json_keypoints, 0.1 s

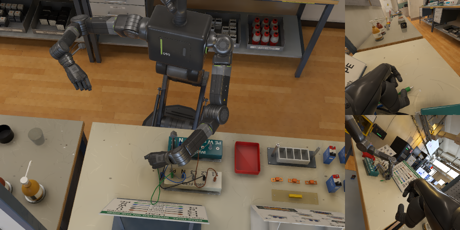R 358 -350 252, 24 34 -91, 52 74 42, 10, tips 18 29 107, 17 65 108, 6 43 74, -10 40 66, -21 39 60. L 512 31 43, -37 -17 -91, -41 91 0, 10, tips 17 -29 106, 18 -65 107, 7 -43 74, -10 -40 66, -21 -39 59. Base. Camera 1265 312 1716, -51 -14 -85, -27 96 1
{"right": {"points": [329.2, -391.6, 360.8, 350.0, -361.6, 245.5, 365.7, -339.3, 258.0], "thumb": [17.6, 29.1, 106.7], "index": [17.5, 65.1, 107.7], "middle": [6.2, 43.0, 73.8], "ring": [-10.1, 40.2, 66.0], "little": [-21.5, 38.6, 59.5]}, "left": {"points": [556.8, 51.0, 152.6, 506.1, 44.5, 43.0, 518.7, 16.9, 43.0], "thumb": [17.4, -29.0, 106.3], "index": [17.7, -65.5, 107.3], "middle": [6.7, -43.3, 74.4], "ring": [-9.8, -40.0, 65.6], "little": [-21.0, -39.1, 59.3]}, "base": [0.0, 0.0, 0.000]}

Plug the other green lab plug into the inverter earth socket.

{"right": {"points": [329.0, -391.7, 360.7, 350.0, -361.5, 245.5, 365.6, -339.3, 258.1], "thumb": [17.8, 28.2, 106.7], "index": [17.0, 65.5, 108.2], "middle": [6.2, 43.1, 73.4], "ring": [-10.1, 40.0, 66.0], "little": [-20.6, 38.8, 59.9]}, "left": {"points": [557.8, 51.9, 135.2, 506.3, 44.3, 26.1, 519.5, 16.9, 26.0], "thumb": [17.0, -28.3, 106.4], "index": [17.4, -66.0, 107.3], "middle": [6.6, -43.3, 73.6], "ring": [-9.9, -40.0, 65.6], "little": [-21.5, -38.8, 58.7]}, "base": [0.0, 0.1, 0.000]}
